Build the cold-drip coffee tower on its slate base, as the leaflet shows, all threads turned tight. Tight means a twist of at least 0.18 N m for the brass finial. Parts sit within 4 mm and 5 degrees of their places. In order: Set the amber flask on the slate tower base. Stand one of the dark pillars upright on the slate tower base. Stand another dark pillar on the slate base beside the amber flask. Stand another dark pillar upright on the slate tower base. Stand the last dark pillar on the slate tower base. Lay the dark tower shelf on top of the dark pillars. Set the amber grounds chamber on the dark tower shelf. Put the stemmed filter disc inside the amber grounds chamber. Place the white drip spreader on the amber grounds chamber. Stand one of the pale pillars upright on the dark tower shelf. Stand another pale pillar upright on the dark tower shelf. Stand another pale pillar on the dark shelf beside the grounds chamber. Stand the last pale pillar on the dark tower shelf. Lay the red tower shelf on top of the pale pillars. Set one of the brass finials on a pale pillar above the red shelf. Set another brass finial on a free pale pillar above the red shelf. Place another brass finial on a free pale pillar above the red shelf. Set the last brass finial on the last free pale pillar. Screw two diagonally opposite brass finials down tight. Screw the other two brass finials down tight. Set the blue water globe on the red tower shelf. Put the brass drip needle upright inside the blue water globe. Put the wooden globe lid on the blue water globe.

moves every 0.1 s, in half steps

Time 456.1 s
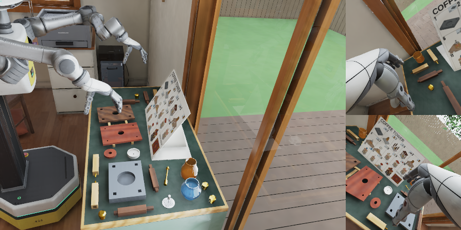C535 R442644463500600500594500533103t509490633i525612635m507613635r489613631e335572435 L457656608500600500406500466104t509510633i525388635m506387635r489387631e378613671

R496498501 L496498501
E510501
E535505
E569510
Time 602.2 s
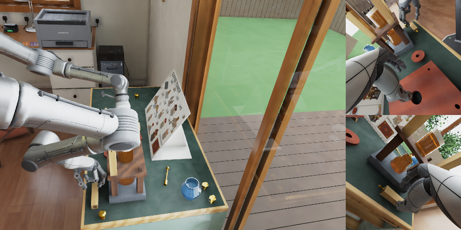C535 R439700416520595478597484521039t514523634i525578636m507578635r489544571e471611390 L454699496501600500469500595065t512490634i526409636m506409635r489456571e367624512

hold
R500498496
R501498494 L499496497
hold
hold
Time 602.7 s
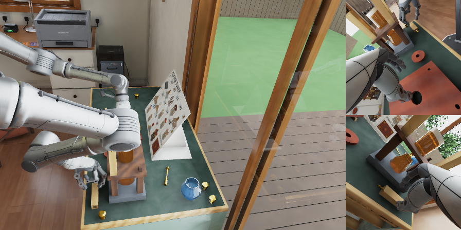C535 R439700415520595478597484521039t514523634i525578636m507578635r489544571e472611390 L454699496501600500469500595065t512490634i526409636m506409635r489456571e367624512

R499500497
hold
R501504498t500503500i500497500m500497500
R504518498t501505500i500495500m500495500e497518482
R506532499t501505500i500495500m500495500e493536465
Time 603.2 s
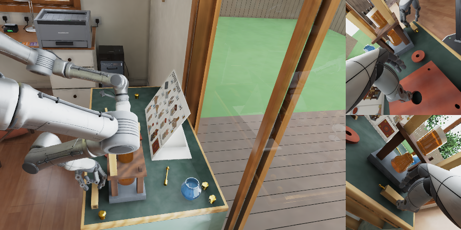C535 R440702415520595477597485521031t515527634i525575636m507575636r489544571e471613388 L454699496501600500469500595065t512490634i526409636m506409635r489456571e367624512

R507538497t501505500i500495500m500495500e491542461
R506534499t501505500i500495500m500495500e490536466
R503526499t501504500i500495500m500495500e491528473
R501514498t501504500i500494500m500495500e494518480
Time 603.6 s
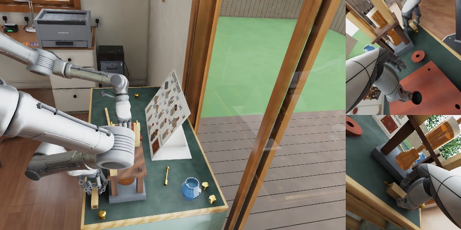C535 R441709415520595477597485521022t515531635i525569636m507570636r489544571e469621381 L454699496501600500469500595065t512490634i526409636m506409635r489456571e367624512

R499506497t500502499i500499499m500498499e497514482
Rt501516495i499493497m500493496r500500498e498512485
Rt503528490i498487496m499487494r500500497
Rt504534485i498483494m499483492r500500497
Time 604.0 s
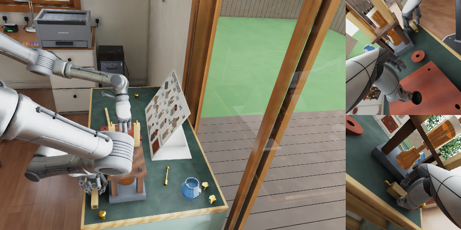C535 R441709415520595478597485521018t516533634i525568635m506568635r489544569e469623378 L454699496501600500469500595065t512490634i526409636m506409635r489456571e367624512

Rt504533486m499484493r500500497
R499496497t504533486m499483493r500500497
R497484498t503533486r500500497
R494470499t503533486r500501497
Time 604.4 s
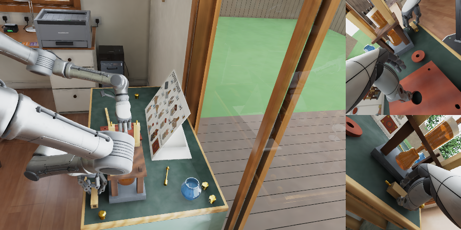C535 R441707415520595478597485521018t516533634i526567635m506568635r489544565e469623378 L455699496501600500469500595065t512490634i526409636m506409635r489456571e367624512

R484450499t504533486r500501497e510480514
R469432504499502502500t504534486i497484494m500484493r500501497e509444565
R448412515492504505500t503534486r500501497e501406620 L498498496
R431400523481504507500t503534486e485396634
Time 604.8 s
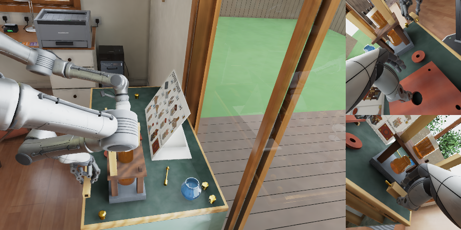C535 R433692417518595475597487520018t516533634i525567635m506568635r489545561e470612390 L455699496500600500469500595065t512490634i526409636m506409635r489456571e367624512

R420398531469506516500t503533486r500501499e473400620
R413402534460510527500t503533486r500501499e468390609
R413402534456512536500t503533486e469372600
R420400531456510545500t503534486e482366576
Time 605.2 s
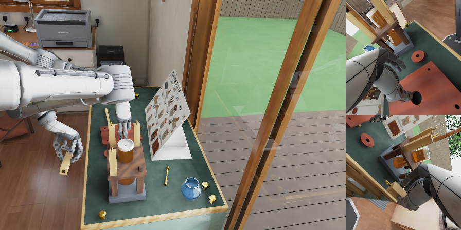C535 R415672423497587450598511514018t516533634i525567635m506568635r489546560e464590413 L454699496501600500469500595065t512490634i526409636m506409635r489456571e367624512

R441394523460508557500t503534486e512370533
R472392511466506566500t503533486e552406480
R513396494476504570500t503533486
R546408479484504572500t503533486
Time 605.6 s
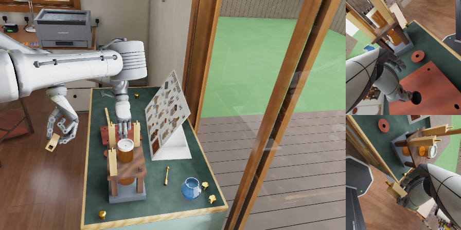C535 R411650424461564434583555505018t516533634i525567635m506568635r489546560e473570411 L454699496501600500469500595065t512490634i526409636m506409635r489456571e367624512

R568424469493502573500t503533486
R579440467501500574500t503533486
R582452466510500572500t503533486
R584458467518502570500t503533486
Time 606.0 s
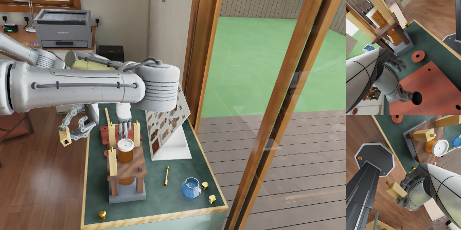C535 R426637418434539436545589507018t516533634i525567635m506568635r489546560e494570380 L455699496501600500469500595065t512490634i526409636m506409635r489456571e367624512

R585464468527502566500t503533486e540538337
R585468468535500562500t503533486e521548348
R586474471541502556500t503533486
R587478476546504552500t503533486
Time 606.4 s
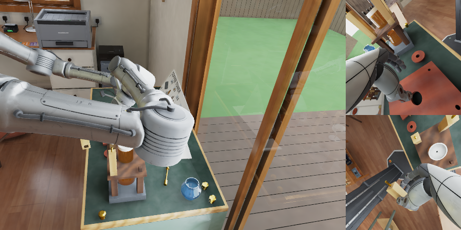C535 R443631412420523445505595532018t516533634i525567635m506568635r489546560e499578348 L454699496501600500469500595065t512490634i526409636m506409635r489456571e366624512

R590484483550504548500t503533486
R592492488558506543500t503533486
R592502496561508535500t503533486
R593512501563510532500t503533486
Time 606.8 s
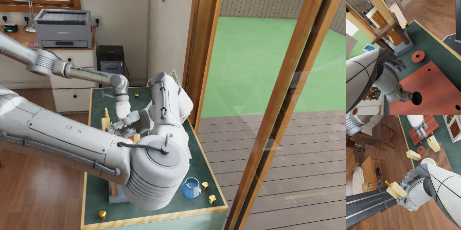C535 R463629411412519458483571568018t516533634i525567635m506568635r489546560e496586330 L454699496501600500469500595065t512490634i526409636m506409635r489456571e367624512

R591524509564512526500t503533486
R588540514566516519500t503533486
R582556515567518513500t503533486
R570570513565520509500t502533486
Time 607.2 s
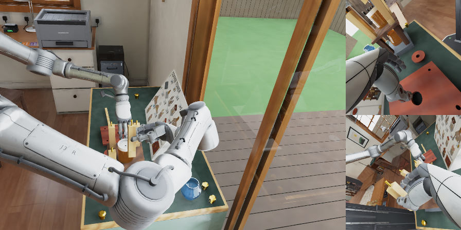C535 R481639415405523479486529595018t516533634i525567635m506568635r489546560e491600328 L455699496501600500469500595065t512490634i526409636m506409635r489456571e367624512

R547580508555518503500t502533486
R526578504542514500500t502533486e471558532
R508564503529510499500t502533486e479540530
R499544502517506499500t502533486
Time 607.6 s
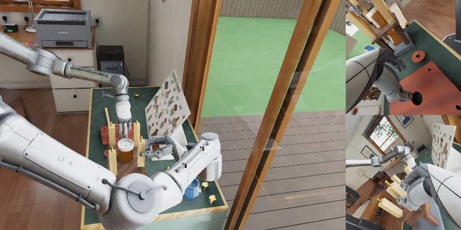C535 R487654416403526495495502600018t516533634i525567635m506568635r489546560e485612332 L455699496501600500469500595065t512490634i526409636m506409635r489456571e367624512

R497522501t502533486
Rt502533486
Rt502533486
R496498500t502533486
Rt502533486
Rt502533486
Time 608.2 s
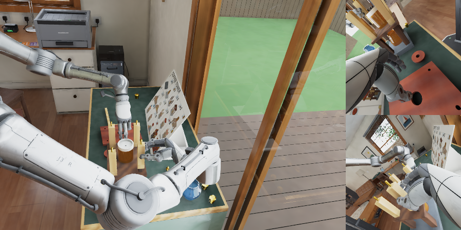C535 R487656416404526496495500600018t516533634i525567635m506568635r489546560e483614333 L455699496500600500469500595065t512490634i526409636m506409635r489456571e367624512

R496496502t502533486
Rt502533486
R494498501t502533486
R496498500t502533486
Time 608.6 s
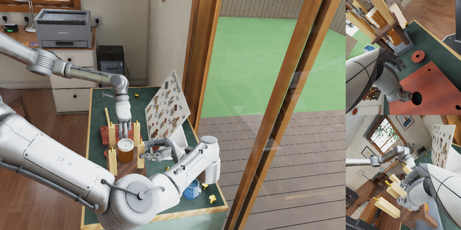C535 R487656417404526495495500600018t516533634i525567635m506568635r489546560e483614333 L455699496500600500469500595065t512490634i526409636m506409635r489456571e367624512

Rt502533486
Rt502533485
R497500501500498500500t502533485
R497504501502492501500t502533486
R496506502503488499500t502533486
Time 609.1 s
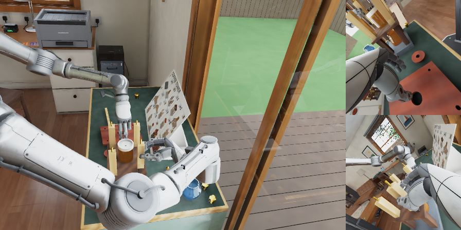C535 R487656417404526493493500600018t516534634i525568635m506568635r489546560e484614335 L455699496500600500469500595065t512490634i526409636m506409635r489456571e367624512

R498508503503488499500t502533486
R498508503502490501500t502533486
R496508500t502533486
R497508498t501533486
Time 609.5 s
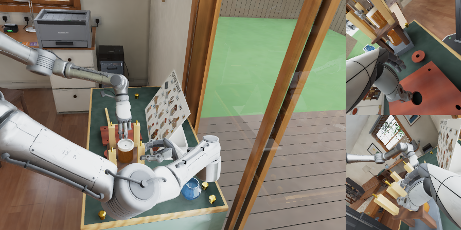C535 R487658417404525487487498599018t516534634i525568635m506568635r489546560e484615341 L455699496500600500469500595065t512490634i526409636m506409635r489456571e367624512

R497508498t501533486
R497510498t501533486
R498510499t501533486
R497510501t501533486
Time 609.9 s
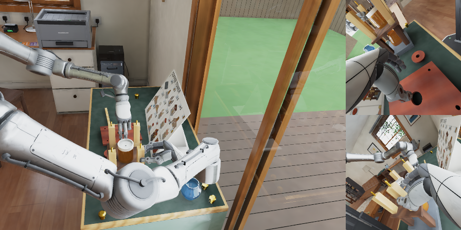C535 R487661417404525487487498599018t516534634i525567635m506568635r489546560e483615343 L454699496500600500469500595065t512490634i526409636m506409635r489456571e367624512

R497508501t501533486
R497508498t501533486
R497504498t501533486
Rt501533486
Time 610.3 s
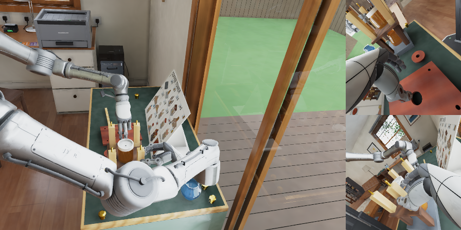C535 R487662417404525487487498599018t516534634i525568635m507568635r489546560e483616344 L454699496501600500469500595065t512490634i526409636m506409635r489456571e367624512

Rt501533486
Rt501533486
R498498499t501533486
Rt501533486
Rt501533486
Rt501533486
Rt501533486
Rt501533486
Rt501533486
Rt501533486
Rt501533486
Rt500518495i499492498m500492497 L498506499t501495500i500503500m500504500
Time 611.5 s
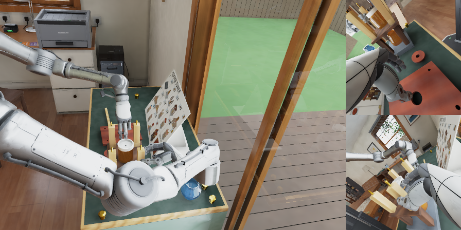C535 R487662417404525487486498599018t516533634i525568635m507568635r489546560e483616344 L454699496501600500469500595065t512490634i526409636m506409635r489456571e367624512

R497500498t500499500i500499500m500499500 L498524499t501494500i500505500m500505500
Ri500501500m500501500 L498536499t501494500m500505500
L498538499t501496500i500505500m500505500
Rt500500499i500501500m500501500 L498532499t501496500i500505500m500505500
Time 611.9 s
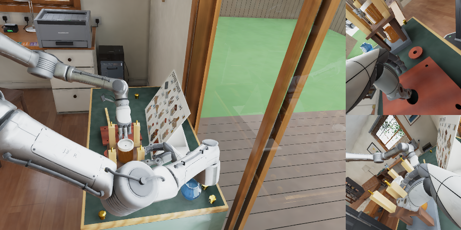C535 R487663417404525487487498599022t515531634i526569635m507570635r489546560e483616344 L455706496500600500469500595052t513483634i526415636m506416635r489456571e369626510

Ri500501500m500501500 L498522499502500501500i500505500m500505500
R509490501t499496500i500505500m500505500r500500501 L498510496t500501500i500501500m500501500
R528478503t499491501i500509500m500508500r500498505 L498504499t501489499i499505500m500505499r500500499
R559464508499502490500i500509500m500508500r500497507 Lt502476496i499510498m500510497r500500497
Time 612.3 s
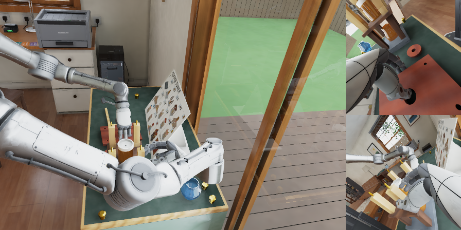C535 R491660418404526488487498599035t514525634i526576635m507576636r489545563e484614347 L455708496500600500469500595050t513483634i526417636m506417635r489456571e370627508

R587456511499506476500t499495500i500505500r500497507 Lt503468493i498514497m500514496
R608464515496512457500i500501500r500499506 Lt503469493r500500497
R618486519494518442500r500500504 Lt503469492i498515497m500516495r500500497
R613514518493520432500e525446520 L497492498t503469492r500500497
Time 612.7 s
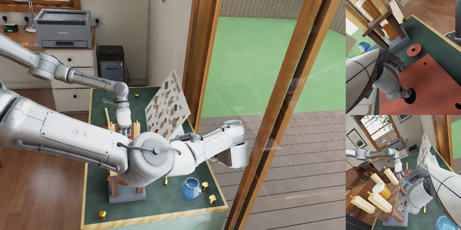C535 R515657422416554495497505600040t514522634i526579635m507579636r489543570e490602354 L455708496500600500469500595048t513482634i526417635m507417635r489456567e370627508

R602538518493520428500e517468496 L497482498t503469492r500500497
R588558517494522426500r500500501e506494471 L497462498500504500500t503469492m499515496r500499497
R578572518493522423500 L498442496500510500500t503469492r500499497
R574582517493522423500 L495414492500522500500t503469492r500499497
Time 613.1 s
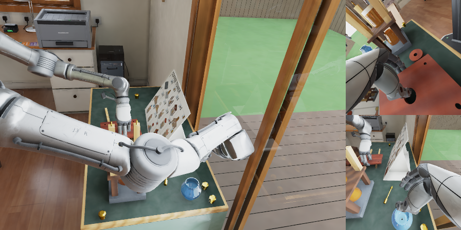C535 R535671426453589500515507599040t514522634i526579635m507579636r489543571e492599349 L454700496500600500474500597048t513482634i525417635m507417635r489455563e368625511

R571594518494522426500 L490388486500534500500t502469492
R561596519496520434500 L485370482500546500500t502469492r500499498
R546592517496514446500 L481366477499554502500t502469492
R529578511498510461500 L479366473499558502500t502469492r500499499
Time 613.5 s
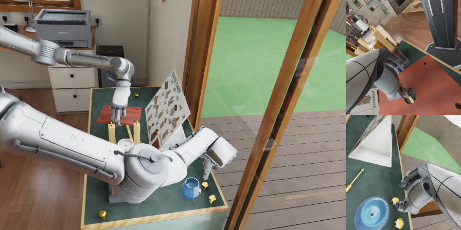C535 R549691429493600500529502596040t514522634i526579635m507579636r489543571e488607348 L451674492501600501507499600048t513482634i525417635m506417635r489454560e370615519

R511560505500506477500 L478366470499562502500t502469492
R500540500500502488500 L479366459499566502500t502469492r500499500e555434518
L481370446499568502500t502469492e568412519
L491388424501568503500t502469492e585396510
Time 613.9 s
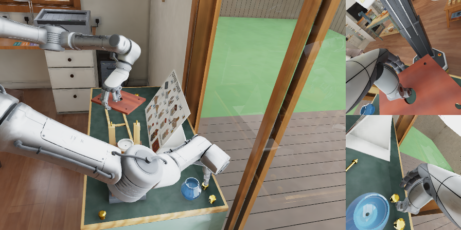C535 R551698430499600500530500595040t514522634i526579635m507579636r489543571e485612352 L447648483501600500552499586048t513482634i525417635m506417635r489453560e378600524

R497498498 L503416401501568503500t502469492i499515497e606398488
L517452381501566503500t502469492e621416460
L528484371499564502500t502469492e627446431
L533502367499560502500t502469492e625458412
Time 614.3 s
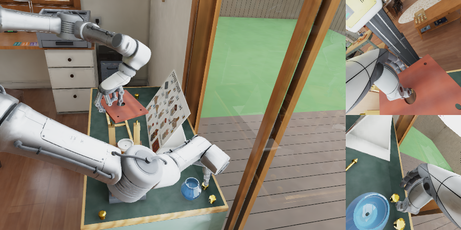C535 R551698430500600500530500595040t514522634i526579635m507579636r489543571e485612352 L452640458500600500585500553048t513482634i526417635m507417635r489453560e400584517

L532504365499556502500t502469492e618470397
L527498376500546500500t502469492e600464399
L520494395498534499500t502469492e576470411
L513500426499524497500t502469492e549488432
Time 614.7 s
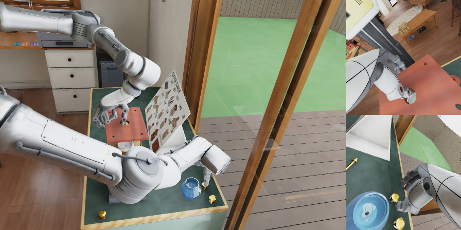C535 R551698430500600500530500595040t514522634i526579635m507579636r489543571e485612352 L458640434499600500597501525048t513482634i526418635m507417635r489453560e421576497

L506514457499514497500t502469492e526512455
L500518481498506499500t502469492e510516476
R494496501 L498508496498502499500t502469492e504508490
Lt502469492e502500497
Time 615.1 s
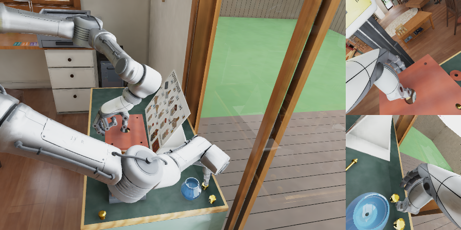C535 R551698430500600500530500595040t514522634i526579635m507579636r489543571e485612352 L458643430499600500598501520048t513482634i526417635m507417635r489453560e425578491

Lt502469492
L497498498t502469492
Lt502469492
Lt502469492
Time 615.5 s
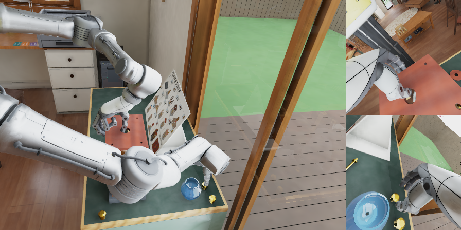C535 R551698430500600500530500595040t514522634i526579635m507579636r489543571e485612352 L458643430500600500598500520048t513482634i526417635m507417635r489453560e425578491

R494494501 L495498504t502469492
Lt502469492
R494494499 L494498501t502469492
L496498500t502469492
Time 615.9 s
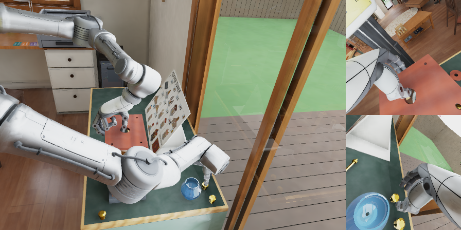C535 R551698430500600500530500595040t514522634i526579635m507579636r489543571e485612352 L458644430500600500598500520048t513482634i526417635m507417635r489453560e425578491

Lt501469492
Lt501469492
L496502502502500497500t501469492
L496506502501500494500t501469492
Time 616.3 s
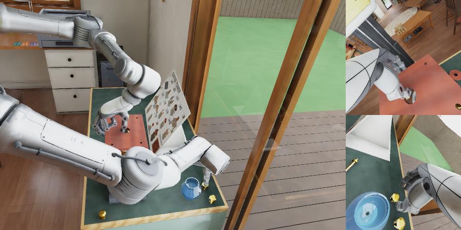C535 R551698430500600500530500595040t514522634i526579635m507579636r489543571e485612351 L458644430501600501598499520048t513482634i526417635m507417635r489453560e425578491

L494508501t501469492
L496508500t501469492
L497508501t501469492
L497508501t501469492
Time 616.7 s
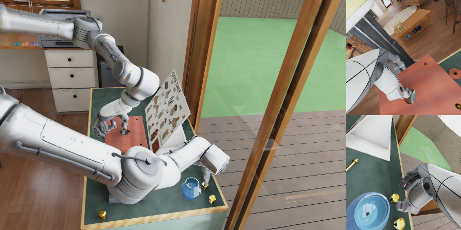C535 R551698430500600500530500595040t514522634i526579635m507579636r489543571e485612351 L458647430502600501598498520048t513482634i526417635m507417635r489453560e424579492

L497508501t501469492
L497508501t501469492
L497510501t501469492
L496510500t501469492
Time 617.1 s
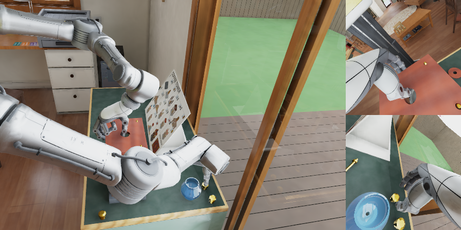C535 R551698430500600500530500595040t514522634i526579635m507579636r489543571e485612351 L458649430502600501598498520048t513482634i526418635m507417635r489453560e424581491

L496510500t501469492
L497506501t501469492
Lt501469492
Lt501469492
Lt501469492
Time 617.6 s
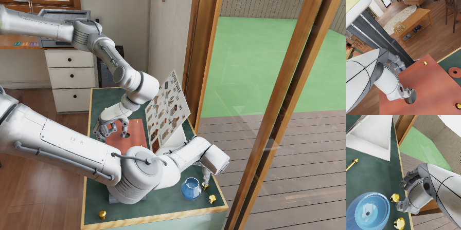C535 R551698430500600500530500595040t514522634i526579635m507579636r489543571e485612352 L458650430502600501598498520048t513482634i526417635m507417635r489453560e424582491

Lt501469492
L497498501t501469492
Lt501469492
Lt501469492
Lt501469492
Lt501469492
Lt501469492
Lt501469492
L497498501t501469492
R496498500t500501500i500498500m500498500 Lt500476495i499511498m500512497
R496514500t501504500i500495500m500495500 L497500501500500500500t500492499i500504500m500504499
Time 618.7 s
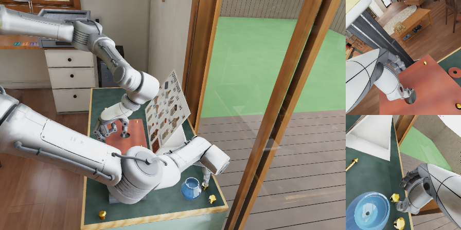C535 R551698430500600500530500595039t514523634i526578635m507578636r489543571e485612352 L458650430502600501598498520049t513482634i526417635m507417635r489453560e424582491

R496530500i500495500m500495500 L494502501t500501500i500499500m500499500
R496536500t501504500i500495500m500494500
R494534501t501503500i500495500m500494500 L496502502i500499500m500499500
R494524501t500503500i500495500m500494500 Lt500500499i500499500m500499500
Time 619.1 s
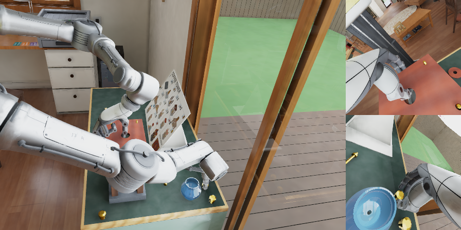C535 R551707430499600500530500595027t515528634i526571635m507571636r489543571e482614360 L458650430502600501598498520053t513484634i526416635m507416635r489453560e424582491

R494514499t500503500i500495500m500494500 L497496501t500502500i500497500m500497500
R495502497499500497500t501503501i500495500m500494500 L497474498t499506500i500493500m500493500r500501503
Rt501504501i500494500m500494500 L491452495500496500500t499507500i500493500m500493500r500503506
Rt500501500i500499500m500499500 L469440481500480500500t499504500i500496500m500496500r500503507
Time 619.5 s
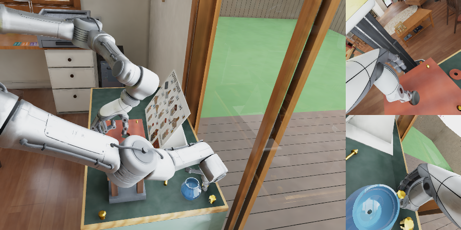C535 R551708430500600500530500595021t515529635i526566636m507565636r489543571e481614364 L457644429502600501597498523065t512490634i526409635m507409635r489456565e424580492

R492494497t501508498i499497499m500497498r500500499 L443446470500460500500t500501500r500502507
Rt501515495i498494497m500494496r500500497 L421474456500444500500e467500550
Rt502518494i498492497m499492496 L413506446497434501500r500500503
R493494500t501517495r500500497 L423526438497430501500
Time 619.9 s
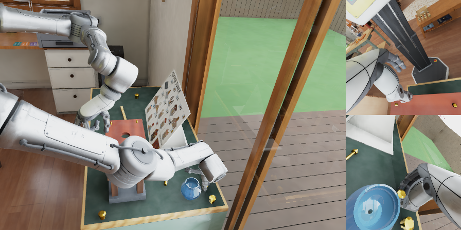C535 R551708430500600500530500595019t515531634i525567635m506565635r489543569e481614364 L442641419502600502580497559066t512490634i526408635m507408635r489457571e418579501

R494492499t501518495i499490497m499491496r500500497 L440536433497428501500
R494482499t501517495r500500497 L461542426497428501500
R495468497t501517495r500500497 L478546425497428501500
R490450496500496500500t501517495m500491497r500501497 L490546425496428500500
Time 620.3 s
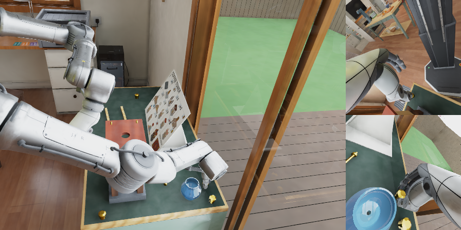C535 R551704430501600500530500595018t515531634i526566635m506565635r489543565e482614360 L436650405500600503541497591066t512490634i526408635m507408635r489457571e412590503

R484432495500492500500t501517495r500501497 L497548428497428498500
R468406494500486500500t501518495r500501497e529466419 L505550430497430498500
R453386492500478500500t501518495 L510552434497430498500e456614457
R434382485502472501500t501518495r500501498 L515558441497428498500
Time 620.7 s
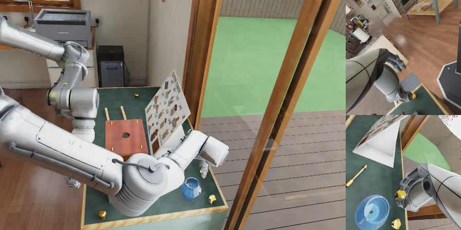C535 R545685428502600500518500598018t515531634i526566635m506565636r489545561e488608341 L438660391499600501491499600066t512490634i526408635m507408635r489457571e406608497

R421386484501470503500t501518495 L519568451498428496500
R409394484501468503500t501518495r500502499 L525578466499428497500
R405398483499464502500t501518495 L532584482499428497500
R400404483499464502500t501518495 L537590504499428497500
